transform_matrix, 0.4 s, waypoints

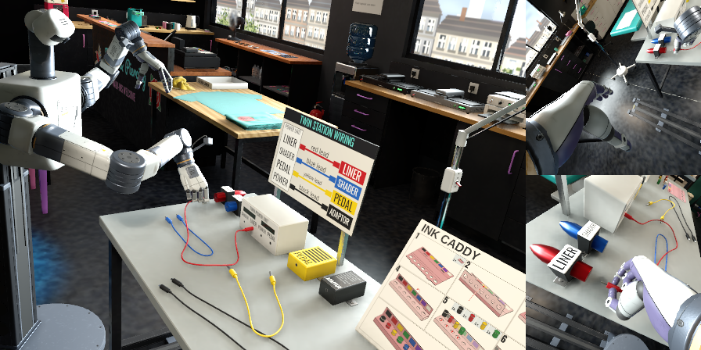R 567 28 23, 10 26 -96, 60 -79 -15, 0, tips 18 36 106, 19 56 108, 7 45 63, -10 43 56, -22 42 51. L 300 360 322, 0 0 -100, -100 0 0, 96, tips 15 12 123, 21 -106 124, 4 -106 125, -13 -107 122, -28 -104 102. Base. Camera 805 -1512 726, -2 94 -35, 99 6 11
right matrix: 0.795 0.598 0.103 0.567 0.558 -0.788 0.261 0.028 0.237 -0.150 -0.960 0.023; gripper: 0.000; thumb: 0.018 0.036 0.106; index: 0.019 0.056 0.108; middle: 0.007 0.045 0.063; ring: -0.010 0.043 0.056; little: -0.022 0.042 0.051
left matrix: 0.001 -1.000 0.000 0.300 -1.000 -0.001 0.000 0.360 0.000 0.000 -1.000 0.322; gripper: 0.096; thumb: 0.015 0.012 0.123; index: 0.021 -0.106 0.124; middle: 0.004 -0.106 0.125; ring: -0.013 -0.107 0.122; little: -0.028 -0.104 0.102
base: 0.000 0.000 0.000

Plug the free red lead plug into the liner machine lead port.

right matrix: 0.808 0.579 0.111 0.575 0.538 -0.802 0.259 0.033 0.239 -0.150 -0.959 0.023; thumb: 0.019 0.045 0.101; index: 0.020 0.047 0.103; middle: 0.007 0.044 0.063; ring: -0.011 0.042 0.056
